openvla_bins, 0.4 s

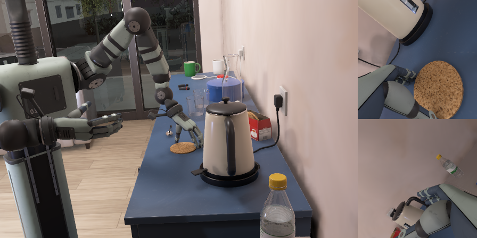R -181 -19 857, 57 -44 69, 82 34 -46, 81, tips 13 -10 103, 18 89 104, 3 90 105, -11 90 102. L 32 92 1347, 11 93 36, -80 -14 59, 81, tips 12 11 103, 17 -89 104, 3 -90 106, -11 -90 103. Camera 1390, -8 -94 -32

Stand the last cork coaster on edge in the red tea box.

128 128 128 128 128 128 255 128 128 128 128 128 128 128 128 128 128 128 128 117 145 78 130 156 138 255 129 127 128 128 128 128 128 128 128 128 128 128
